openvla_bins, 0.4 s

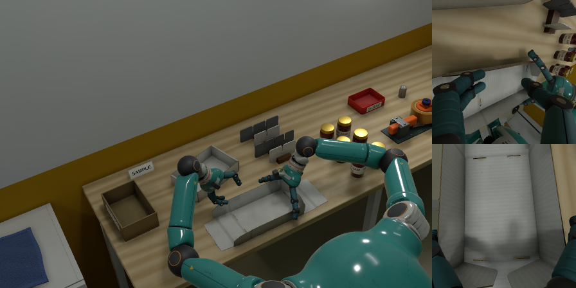R 216 203 1912, -38 83 42, -47 -56 68, 126, tips 0 -102 125, 12 102 129, -12 105 127. L 51 163 1866, 58 39 71, 65 -75 -13, 60, tips 0 38 146, 12 -39 146, -12 -39 147. Camera 1444, -6 -75 -65

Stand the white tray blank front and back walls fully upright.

128 128 128 128 128 128 255 128 128 128 128 128 128 128 126 129 107 152 148 129 129 128 118 128 128 128 128 128 128 128 128 128
